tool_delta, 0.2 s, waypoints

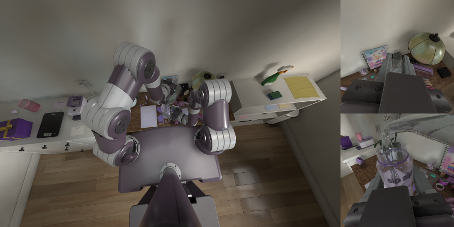R -35 800 357, -84 15 53, 53 -3 85, 66. L 22 605 471, 40 45 80, 90 0 -45, 26. Camera 1734, 0 93 37, 100 0 0

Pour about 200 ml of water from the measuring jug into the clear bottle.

R500500500500500500491 L502499496500502500490
